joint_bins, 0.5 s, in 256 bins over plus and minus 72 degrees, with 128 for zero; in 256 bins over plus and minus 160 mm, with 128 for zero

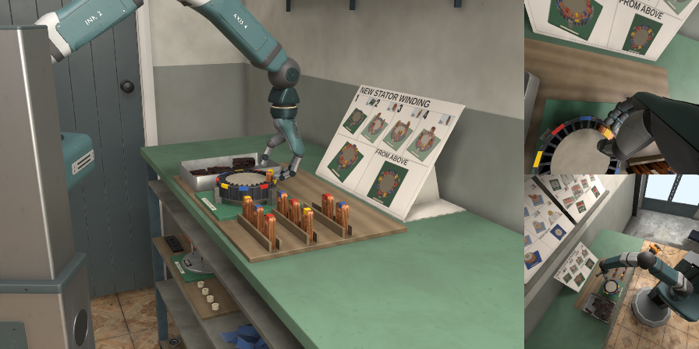R joints 61 47 86 47 42, 353 -458 104, 14 59 -80, -18 -78 -60, 26, tips 15 26 124, 24 67 125, 6 67 125. Torso joints 716. Base. Camera -871 -470 462, 96 3 -29, 3 -100 -1

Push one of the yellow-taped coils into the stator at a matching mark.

129 130 123 130 127 67 128 129 129 128 128 128 128 127 128 128 128 128 128
